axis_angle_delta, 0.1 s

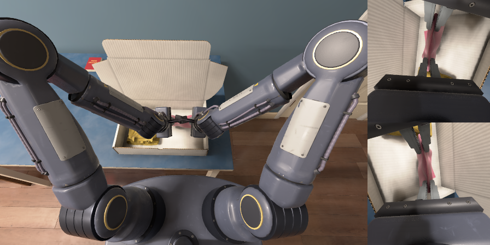R 409 -37 101, 53 21 -82, 85 -8 53, 8. L 408 52 101, 52 -22 -82, -85 -5 -53, 8. Base. Head 0 60. Camera 39 0 737, 49 0 -87, 0 -100 0

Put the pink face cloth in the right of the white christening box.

right position: -0.9 0.0 -0.6; rotation: 0.00 1.00 0.08 2.5; gripper: 0.5
left position: -0.8 0.0 -0.6; rotation: -0.01 1.00 -0.09 3.0; gripper: 0.4
base: 0.0 0.0 0.0
